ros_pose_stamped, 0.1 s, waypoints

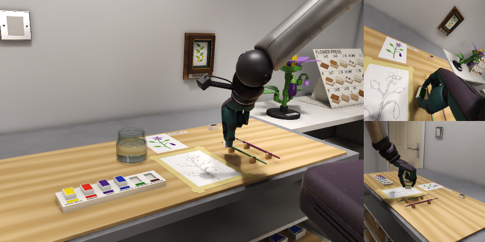R 466 181 74, 5 -1 -100, 99 -13 5, 14, tips 15 27 124, 15 67 125, 6 45 63, -10 43 56, -22 42 51. Base. Camera -306 469 359, 94 -20 -28, -19 -98 4
pose: {position: {x: 0.4656, y: 0.1811, z: 0.0740}, orientation: {x: 0.751, y: 0.660, z: 0.015, w: 0.019}}
gripper: {position: 0.0142}
thumb: {thumb_x: 0.0149, thumb_y: 0.0267, thumb_z: 0.1241}
index: {index_x: 0.0154, index_y: 0.0670, index_z: 0.1249}
middle: {middle_x: 0.0064, middle_y: 0.0448, middle_z: 0.0632}
ring: {ring_x: -0.0100, ring_y: 0.0431, ring_z: 0.0557}
little: {little_x: -0.0219, little_y: 0.0419, little_z: 0.0508}
base: {forward: 0.0000, left: 0.0000, turn_left: 0.000}

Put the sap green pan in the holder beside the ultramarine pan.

pose: {position: {x: 0.4416, y: 0.2392, z: 0.0743}, orientation: {x: 0.710, y: 0.704, z: 0.017, w: 0.017}}
gripper: {position: 0.0000}
thumb: {thumb_x: 0.0161, thumb_y: 0.0354, thumb_z: 0.1217}
index: {index_x: 0.0167, index_y: 0.0576, index_z: 0.1228}
middle: {middle_x: 0.0064, middle_y: 0.0443, middle_z: 0.0633}
ring: {ring_x: -0.0104, ring_y: 0.0425, ring_z: 0.0558}
little: {little_x: -0.0215, little_y: 0.0419, little_z: 0.0507}
base: {forward: -0.0009, left: -0.0004, turn_left: 0.000}
